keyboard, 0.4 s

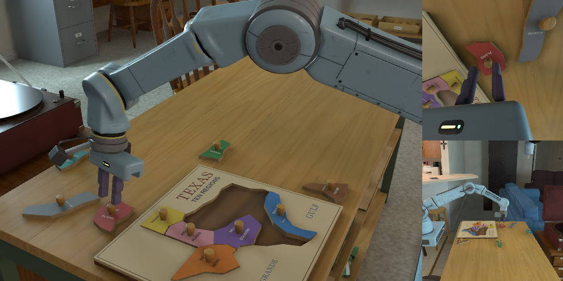R -200 473 691, -13 98 -16, -77 0 64, 27. Base. Camera 530, 0 47 88, 100 0 0

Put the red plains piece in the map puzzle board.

> d1 f12
